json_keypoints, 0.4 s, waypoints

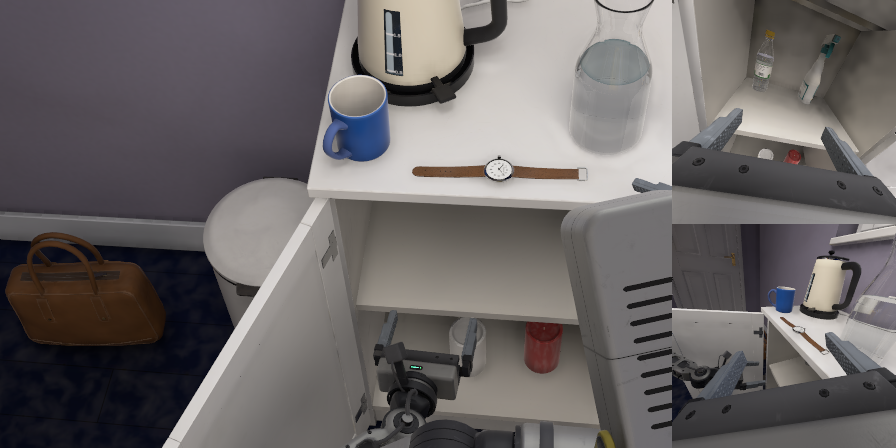R 368 37 438, 46 88 -14, 86 -40 33, 110. L 405 280 127, 98 -10 -20, -8 -99 7, 110. Camera -414 151 1503, 58 17 -80, 15 -98 -11
{"right": {"points": [312.4, -68.0, 454.4, 312.3, 63.2, 416.7, 423.5, 11.1, 459.2]}, "left": {"points": [287.4, 291.8, 150.7, 399.1, 215.7, 131.9, 409.9, 344.9, 122.3]}}

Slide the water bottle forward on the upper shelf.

{"right": {"points": [312.5, -68.0, 443.4, 312.2, 63.1, 405.7, 423.5, 11.1, 448.2]}, "left": {"points": [287.4, 291.7, 139.8, 399.1, 215.6, 120.8, 409.9, 344.9, 111.3]}}
